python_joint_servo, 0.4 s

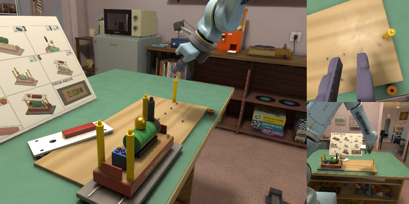R joints 22 37 -21 110 78 35 63, 555 -300 148, 58 -4 -81, -8 -100 -1, 21. Torso joints 505. Camera 326 352 295, 40 -84 -36, -89 -45 4
arm.servo_j([0.376, 0.642, -0.375, 1.916, 1.355, 0.610, 1.108])
arm.gripper.move(0.021)
torso.move(0.505)

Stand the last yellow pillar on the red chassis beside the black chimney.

arm.servo_j([0.422, 0.757, -0.419, 1.765, 1.322, 0.621, 1.240])
